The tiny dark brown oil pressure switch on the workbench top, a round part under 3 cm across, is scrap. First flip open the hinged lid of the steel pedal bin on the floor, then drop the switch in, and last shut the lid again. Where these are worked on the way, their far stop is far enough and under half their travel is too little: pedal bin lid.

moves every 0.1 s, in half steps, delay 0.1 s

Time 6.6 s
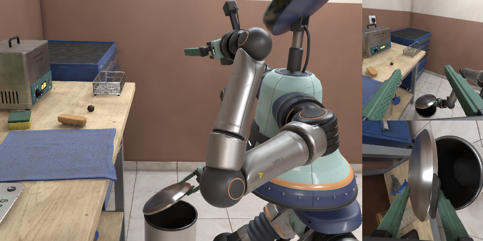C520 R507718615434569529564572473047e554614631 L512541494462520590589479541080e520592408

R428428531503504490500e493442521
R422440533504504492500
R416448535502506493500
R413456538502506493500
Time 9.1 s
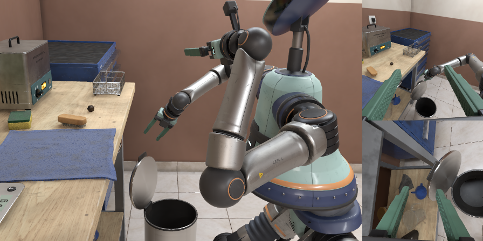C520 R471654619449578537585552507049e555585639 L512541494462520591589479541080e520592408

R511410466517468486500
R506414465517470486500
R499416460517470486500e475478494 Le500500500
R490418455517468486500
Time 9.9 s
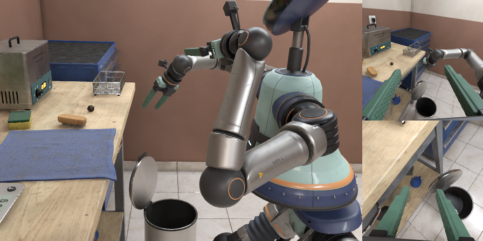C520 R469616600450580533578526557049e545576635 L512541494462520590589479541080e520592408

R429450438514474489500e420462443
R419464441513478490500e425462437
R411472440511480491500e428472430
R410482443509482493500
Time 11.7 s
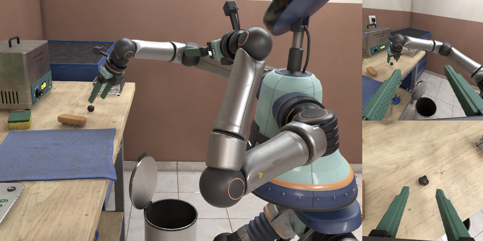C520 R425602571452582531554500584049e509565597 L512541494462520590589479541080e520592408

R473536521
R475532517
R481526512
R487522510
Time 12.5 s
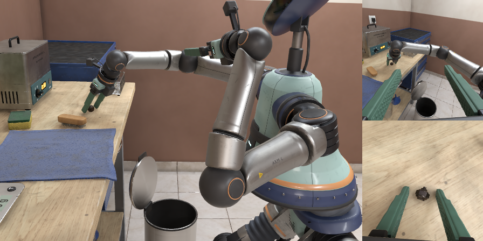C520 R418613576452582531554500584049e507571596 L512541494462520590589479541080e520592408

R500500500500500500460
R500500500500500500460
R500500500500500500460
R500500500500500500461
hold
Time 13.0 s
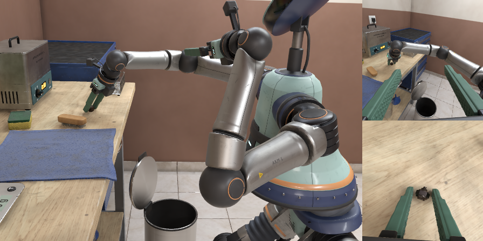C520 R418613576452582531554500584030e507571596 L512541494462520590589479541080e520592408

hold
R502490499
R505476496
R509460493e506476501
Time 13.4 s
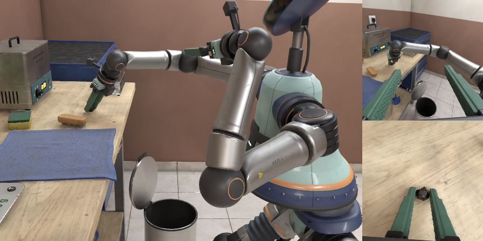C520 R418613576452582531554500584026e507571596 L512541494462520590589479541080e520592408

R512452493e503472498
R511456494e503478498
R508466494e503482498
R505480496
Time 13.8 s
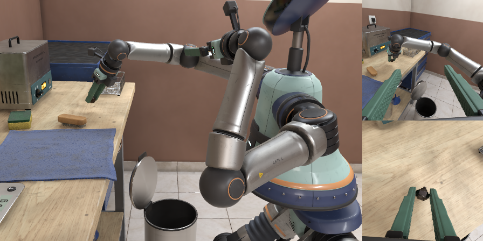C520 R420604575452582531554500584026e508566595 L512541494462520590589479541080e520592408

hold
R500498500
hold
hold
R522502503498504501500
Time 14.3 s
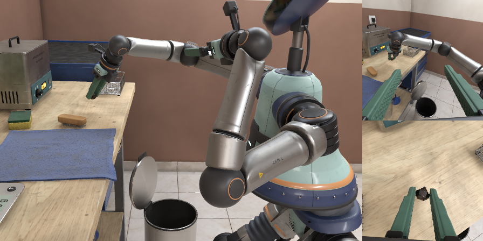C520 R421600575452582531554500584026e508564595 L512541494462520590589479541080e520592408

R548504503497508502500
R573506509496514505500
R591510516496518505500
R600510521494522505500
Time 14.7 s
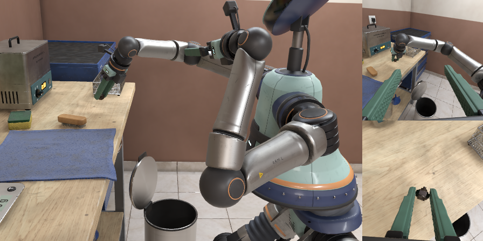C520 R430601575451581532559503581026e512565603 L512541494462520591589479541080e520592408

R604510526494524505500
R599512529494526505500e541506552
R591518533494526505500e542504548
R583534535494526505500
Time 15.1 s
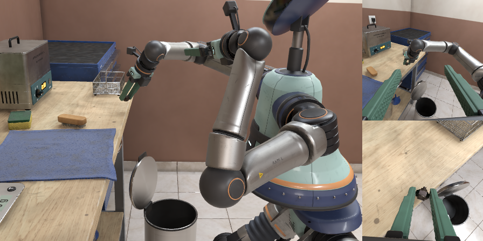C520 R452603580453580537571510570026e521567616 L512541494462520591589479541080e520592408

R578550535492528506500
R570566534492526506500
R561578533494526505500
R553586529494524505500
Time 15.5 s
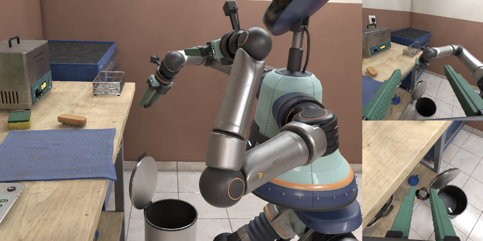C520 R469614588456580541582518554026e530572626 L512541494462520591589479541080e520592408

R549592528494524505500
R546594527495524506500
R540592525493522508500
R538594523492520506500e523526513
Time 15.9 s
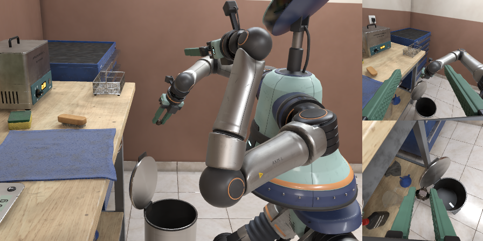C520 R479631593460580545589523539026e536580631 L512541494462520591589479541080e520592408

R538596523494520505500
R536596523495520506500
R536596523495520506500
R537596525494522505500
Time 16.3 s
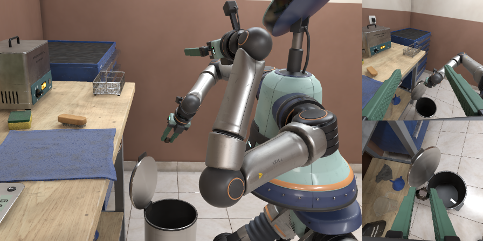C520 R487652599463580547593529524026e540587633 L512541494462520590589479541080e520591408

R536596523494522505500
R536596523494520505500
R536596523493520508500
R534596521493520508500
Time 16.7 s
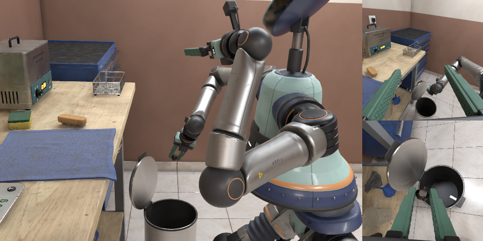C520 R495674604467581550594534507026e542595633 L512541494462520590589479541080e520591408

R532600521494518505500e492536483
R523600520495516504500
R516600521495514504500
R510604520495512504500
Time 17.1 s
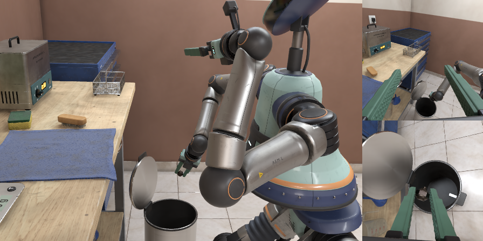C520 R503699610471581551592538491026e540603629 L512541494462520590589479541080e520591408

R505600519497510502500
R498604517498508501500e482556458
R492602516498506501500e483558452
R485604517498504501500e490562445
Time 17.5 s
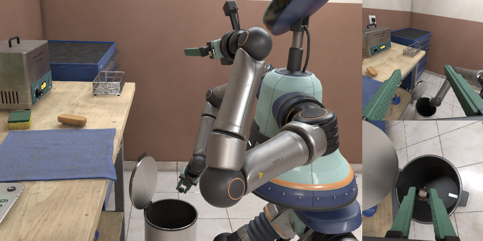C520 R504722614473582551590540483026e538615622 L512541494462520590589479541080e520592408

R481598515e495564438
R480586513e498560436
R481574512e501554436
R485554509
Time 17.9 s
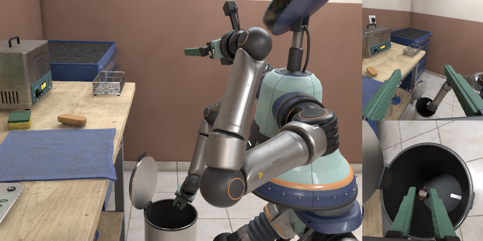C520 R500741617474582551590540481026e536629608 L512541494462520590589479541080e520591408

R491536507
R494516505
hold
hold
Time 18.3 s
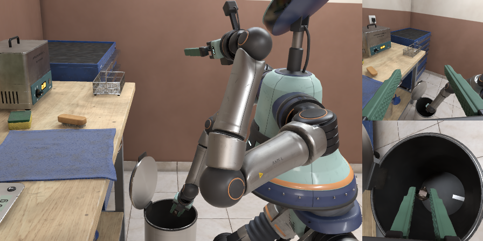C520 R497752619474582551590540481026e537636599 L512541494462520590589479541080e520591408

hold
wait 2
R501500502500502500515
hold
R500500500
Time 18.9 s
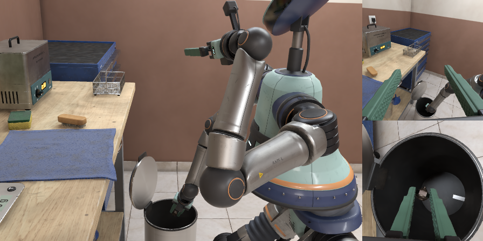C520 R497752619474582551589540481026e537636599 L512541494462520590589479541080e520592408

hold
hold
hold
R496490501500500503500
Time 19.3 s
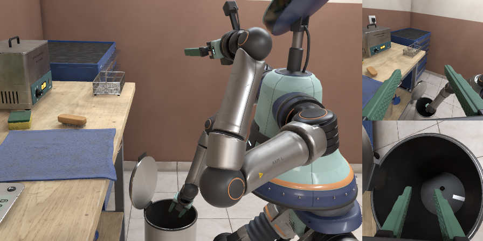C520 R497752619474582551589540481041e537636599 L512541494462520590589479541080e520592408

R488470504498500504500
R480444510496500508508
R470422513496500511500
R464408515494502512509
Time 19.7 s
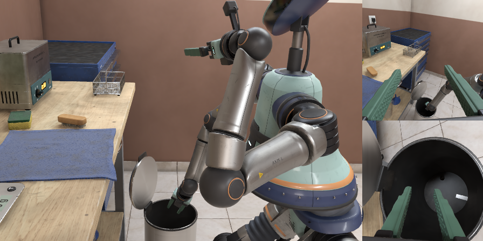C520 R496747619472582550589542480041e536631606 L512541494462520590589479541080e520592408

R463406514491502512500e502428567
R464402515493500513506e507428561
R464402515493500513500
R464402515493502513505
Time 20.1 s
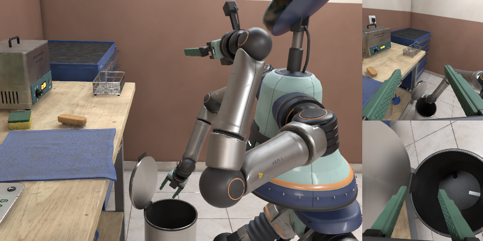C520 R488725623464581546583550477060e537615621 L512541494462520590589479541080e520592408

R462402517493502513500
R461406515494502512506
R458404518494502512500
R455416520494500512503
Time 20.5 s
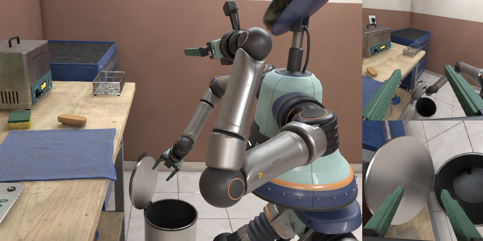C520 R479703626457580542578557473071e543602631 L512541494462520590589479541080e520592408

R446434522495500509500
R440454524498500507500
R435474528498500504500e475490491
R442488523
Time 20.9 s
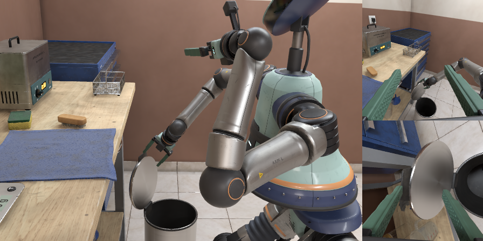C520 R468688631451578540574561471074e546596634 L512541494462520590589479541080e520592408

R455496517
R476502511
R488500504
hold
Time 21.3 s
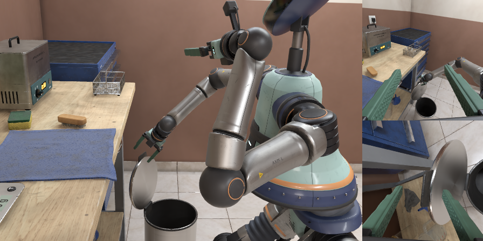C520 R458686635451578539573561470074e541596632 L512541494462520590589479541080e520591408

hold
hold
R503522500
R504542499500500500495
